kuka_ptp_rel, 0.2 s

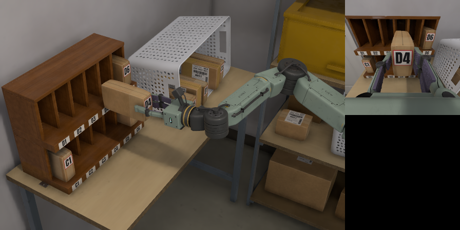R joints 29 98 -88 110 15 -83 -90, 888 205 252, 99 -2 -12, -2 -100 0, 48. Torso joints 610. Base. Camera 229 1133 1037, 42 -69 -59, -85 -52 1

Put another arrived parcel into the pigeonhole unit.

PTP_REL {A1 -1.62, A2 -0.56, A3 -0.67, A4 -5.35, A5 -0.76, A6 3.23, A7 -0.71}
GRIP(39.3)
